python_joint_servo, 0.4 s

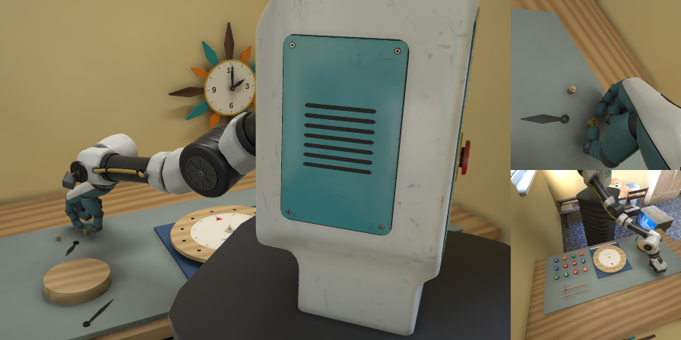R joints 45 11 37 5 -46 5, 649 -366 21, -1 0 -100, 98 -21 -1, 8, tips 18 31 106, 18 64 108, 7 43 74, -10 40 66, -22 39 59. Torso joints 451. Base. Camera -103 490 590, 35 -86 -37, -93 -37 0
arm.servo_j([0.781, 0.195, 0.650, 0.091, -0.804, 0.081])
arm.gripper.move(0.008)
arm.move_thumb(0.018, 0.031, 0.106)
arm.move_index(0.018, 0.064, 0.108)
arm.move_middle(0.007, 0.043, 0.074)
arm.move_ring(-0.010, 0.040, 0.066)
arm.move_little(-0.022, 0.039, 0.059)
torso.move(0.451)
base.move(0.000, 0.000, 0.000)

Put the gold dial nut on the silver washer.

arm.gripper.move(0.000)
arm.move_thumb(0.018, 0.036, 0.106)
arm.move_index(0.019, 0.055, 0.108)
